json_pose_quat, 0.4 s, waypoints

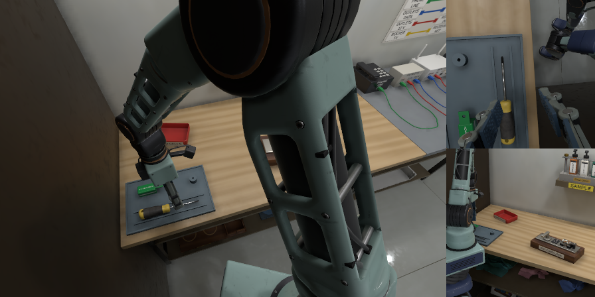R 255 355 151, -4 -9 -100, -76 -64 9, 57. Base. Head 12 51. Camera -5 151 735, 61 13 -78, 21 -98 0
{"arm": {"position": [0.255, 0.355, 0.151], "rotation": [0.050, 0.906, -0.421, -0.002], "gripper": 0.057}, "base": [0.000, 0.000, 0.000], "head": [0.210, 0.891]}

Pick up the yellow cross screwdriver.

{"arm": {"position": [0.242, 0.437, 0.095], "rotation": [0.011, 0.861, -0.509, 0.020]}, "head": [0.208, 0.890]}
